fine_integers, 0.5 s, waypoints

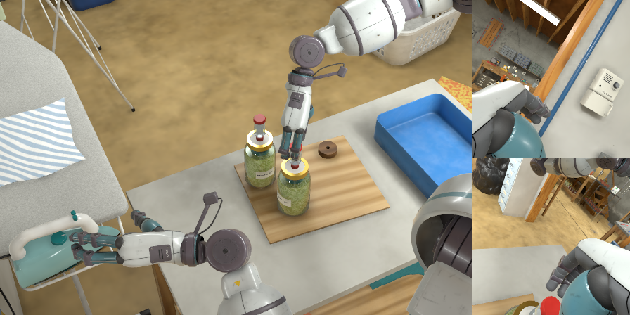R 583 -84 267, 0 -1 -100, -31 95 -1, 52, tips 21 21 153, 30 94 155, 6 94 155. L 628 502 473, 95 0 -31, -10 -95 -31, 119, tips 21 14 152, 30 -130 154, 6 -130 154. Base. Camera -82 897 1481, 46 -51 -73, -77 -64 -4
58283,-8373,26661,-4853,31002,-92,5226,2074,2134,15292,2968,9376,15483,584,9425,15458,62754,50194,47343,-23707,3922,-17126,11900,2143,1352,15194,2992,-12960,15360,578,-13011,15448,0,0,0

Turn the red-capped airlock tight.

57441,-10987,32801,-4733,30222,688,5262,2088,2072,15294,2964,9386,15480,588,9436,15453,62738,50212,47377,-23706,3920,-17126,11900,2137,1348,15195,2994,-12955,15362,577,-13005,15449,3,-1,-3
